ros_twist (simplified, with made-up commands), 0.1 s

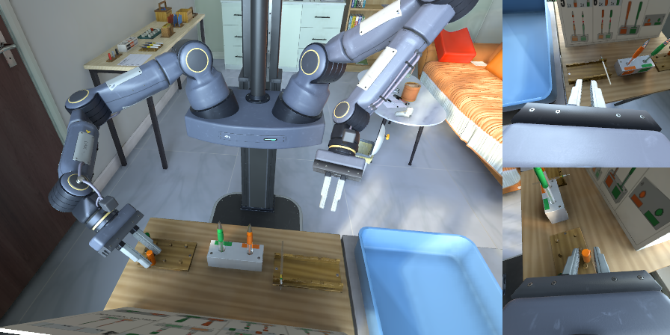R 590 -191 816, 20 74 -64, 97 -26 0, 27. L 470 211 907, 74 -21 -64, -27 -96 0, 15. Base. Camera 968 84 1401, -78 -8 -62, -11 99 0

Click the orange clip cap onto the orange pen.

right_twist: {linear: {x: 0.000, y: 0.000, z: 0.000}, angular: {x: 0.00, y: 0.00, z: 0.00}}
right_gripper: {position: 0.009}
left_twist: {linear: {x: 0.000, y: 0.000, z: 0.000}, angular: {x: 0.00, y: 0.00, z: 0.00}}
left_gripper: {position: 0.015}
cmd_vel: {linear: {x: 0.000, y: 0.000}, angular: {z: 0.00}}
